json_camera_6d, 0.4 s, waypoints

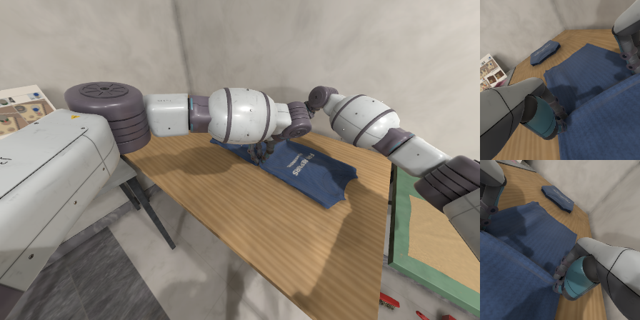R 230 -120 822, 4 72 69, -76 -43 49, 0, tips 22 43 153, 32 62 155, 6 62 155. L 87 -9 690, -1 76 65, 76 43 -49, 0, tips 22 -43 154, 32 -62 155, 4 -61 154. Base. Head -4 40. Camera 470, 0 -76 -64
{"right": {"position": [0.230, -0.120, 0.822], "rotation": [-0.647, 0.542, -0.536, -0.762, -0.426, 0.488], "gripper": 0.000, "thumb": [0.022, 0.043, 0.153], "index": [0.032, 0.062, 0.155], "middle": [0.006, 0.062, 0.155]}, "left": {"position": [0.087, -0.009, 0.690], "rotation": [0.652, -0.491, 0.578, 0.758, 0.428, -0.491], "gripper": 0.000, "thumb": [0.022, -0.043, 0.154], "index": [0.032, -0.062, 0.155], "middle": [0.004, -0.061, 0.154]}, "base": [0.000, 0.000, 0.000], "head": [-0.067, 0.700]}

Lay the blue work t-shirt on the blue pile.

{"right": {"position": [0.287, -0.195, 0.695], "rotation": [-0.651, 0.540, -0.533, -0.759, -0.466, 0.455], "gripper": 0.000, "thumb": [0.025, 0.074, 0.141], "index": [0.029, 0.042, 0.145], "middle": [0.007, 0.051, 0.149]}, "left": {"position": [0.142, -0.082, 0.564], "rotation": [0.657, -0.490, 0.573, 0.753, 0.471, -0.460], "gripper": 0.000, "thumb": [0.025, -0.075, 0.142], "index": [0.028, -0.043, 0.146], "middle": [0.006, -0.051, 0.149]}, "base": [0.000, 0.000, 0.000], "head": [-0.067, 0.700]}
